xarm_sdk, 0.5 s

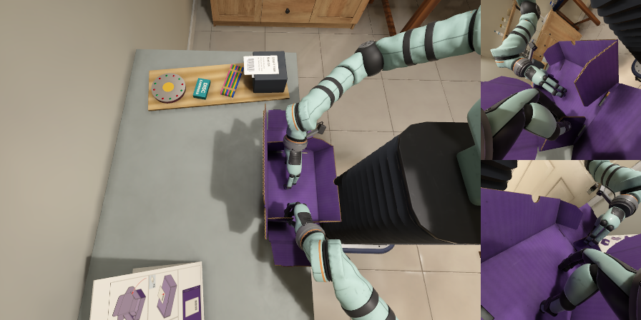R 447 -41 815, 11 1 -99, 0 100 1, 62, tips 12 3 105, 17 74 106, 4 80 105. L 455 101 857, 28 0 -96, 0 100 0, 0, tips 12 -33 103, 14 -43 104, 4 -43 104. Base. Camera 592 174 1533, 1 -33 -94, -100 -2 0
right.set_servo_cartesian([446.6, -40.6, 815.0, 179.3, 6.1, 179.9])
right.set_gripper_position(652)
right.move_thumb(11.8, 2.6, 104.7)
right.move_index(16.8, 73.6, 105.7)
right.move_middle(3.7, 80.4, 105.5)
left.set_servo_cartesian([455.3, 101.2, 856.5, -179.8, 16.3, 179.8])
left.set_gripper_position(0)
left.move_thumb(12.0, -32.7, 103.1)
left.move_index(14.2, -42.9, 104.5)
left.move_middle(4.1, -43.4, 104.0)
base.move(0.0, 0.0, 0.0)

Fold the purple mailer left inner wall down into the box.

right.set_servo_cartesian([446.7, -42.0, 804.3, 180.1, 6.0, 179.9])
right.set_gripper_position(719)
right.move_thumb(13.0, 0.0, 105.2)
right.move_index(17.2, 79.5, 105.4)
right.move_middle(3.8, 79.8, 105.5)
left.set_servo_cartesian([453.0, 101.1, 851.2, -179.9, 16.1, 179.7])
left.set_gripper_position(2)
left.move_thumb(19.0, -49.6, 96.2)
left.move_index(16.6, -30.1, 98.7)
left.move_middle(4.1, -40.6, 102.7)
base.move(0.1, 0.0, 0.0)
